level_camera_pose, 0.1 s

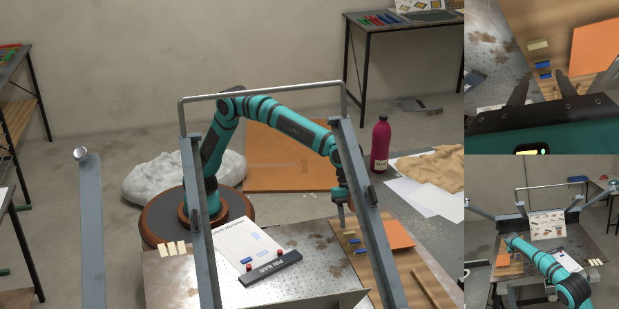R 329 1006 1285, 6 91 -42, 99 1 15, 54. Base. Camera 1090, -3 49 87, 100 6 0
R582752571506591458599501515054 B500500500

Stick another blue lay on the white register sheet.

R583752572506591458599501515054
